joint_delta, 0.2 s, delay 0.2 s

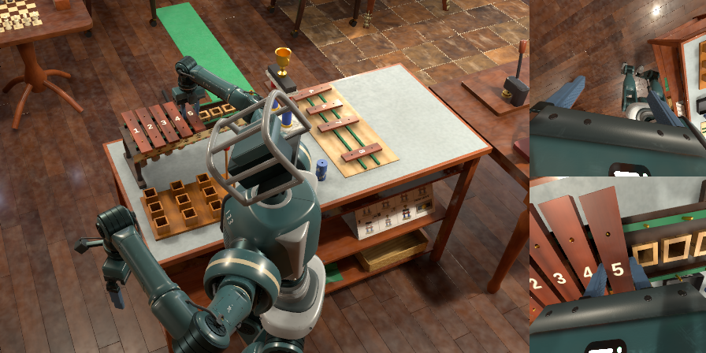R joints 61 62 -38 52 -116 102 31, 466 -608 199, 0 1 -100, -76 -65 0, 39. L joints 3 126 31 117 -43 98 -140, 292 297 459, 0 0 -100, 0 -100 0, 110. Torso joints 445. Base. Camera -156 968 1577, 14 -69 -71, -97 -23 2

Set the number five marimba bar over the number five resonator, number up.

R492499500498502491500461 B500500500
